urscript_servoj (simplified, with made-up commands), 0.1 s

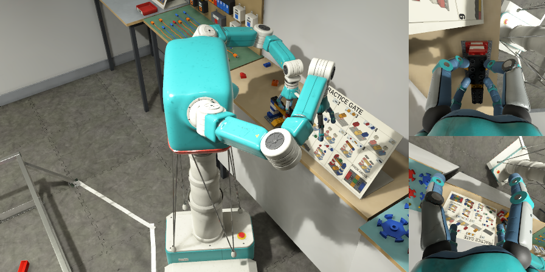R joints 86 75 -50 111 -68 110 143, 383 -293 408, -1 0 -100, -15 99 0, 126, tips 0 -73 123, 72 0 123, 0 72 123, -72 0 123. L joints 64 42 -67 108 -105 90 -37, 406 142 129, -1 -1 -100, -39 -92 1, 38, tips 0 25 122, 27 0 122, 0 -27 123, -27 0 122. Torso joints 503. Base. Camera 25 -1388 1375, -1 74 -67, 100 -4 -5
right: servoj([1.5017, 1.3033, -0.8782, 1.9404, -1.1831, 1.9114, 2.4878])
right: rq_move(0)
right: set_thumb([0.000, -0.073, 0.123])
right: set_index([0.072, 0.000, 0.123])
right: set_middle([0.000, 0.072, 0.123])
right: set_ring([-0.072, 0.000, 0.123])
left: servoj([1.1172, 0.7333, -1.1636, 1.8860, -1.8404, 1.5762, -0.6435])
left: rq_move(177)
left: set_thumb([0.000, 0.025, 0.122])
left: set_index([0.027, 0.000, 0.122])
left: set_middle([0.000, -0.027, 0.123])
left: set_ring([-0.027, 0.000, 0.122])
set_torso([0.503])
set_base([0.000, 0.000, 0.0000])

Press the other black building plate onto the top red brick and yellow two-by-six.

left: servoj([1.1179, 0.7356, -1.1631, 1.8869, -1.8393, 1.5773, -0.6444])
left: rq_move(207)
left: set_thumb([0.000, 0.004, 0.111])
left: set_index([-0.005, 0.000, 0.104])
left: set_middle([0.000, 0.005, 0.104])
left: set_ring([0.005, 0.000, 0.104])
